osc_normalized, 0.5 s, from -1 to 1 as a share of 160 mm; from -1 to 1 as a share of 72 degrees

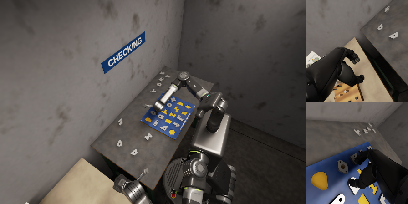R 440 -224 927, 4 -1 -100, 37 -93 3, 56, tips 15 11 125, 24 83 126, 7 82 126, -10 40 65, -21 40 59. L 332 420 1067, 0 0 -100, -98 18 0, 44, tips 15 -17 124, 24 -76 125, 7 -76 125, -10 -40 66, -21 -39 59. Base. Camera 67 555 2050, 30 -58 -76, -90 -43 -3

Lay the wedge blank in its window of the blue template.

[0.006, 0.854, -0.053, -0.001, 0.012, 0.235, -0.17, 0.000, 0.000, 0.000, 0.000, 0.000, 0.000, 0.000, 0.000, 0.000, 0.000, 0.000, 0.000, -0.003, -0.007, 0.005, 0.000, 0.000, 0.000, 0.000, 0.000, 0.000, 0.10, 0.000, 0.000, 0.000, 0.000, 0.000, 0.000, 0.000, 0.000, 0.000, 0.000, 0.000, 0.000, 0.000, 0.000, 0.000, 0.000, 0.000, 0.000]
